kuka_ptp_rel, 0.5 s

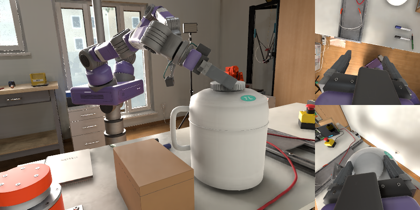R joints 21 72 -81 30 -64 -63 102, 700 -525 1065, 83 13 -54, 16 -99 0, 94. L joints -16 40 23 96 -40 44 14, 478 -94 1081, 24 -24 -94, -70 -71 0, 94. Torso joints 277. Camera 711 -1111 1134, -33 92 -22, 94 33 -5

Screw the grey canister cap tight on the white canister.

R: PTP_REL {A1 -0.30, A2 -0.04, A3 -0.01, A4 0.52, A5 0.01, A6 0.15, A7 -0.08}
R: GRIP(75.0)
L: PTP_REL {A1 -0.01, A2 0.04, A3 0.00, A4 -0.05, A5 0.00, A6 0.02, A7 -0.01}
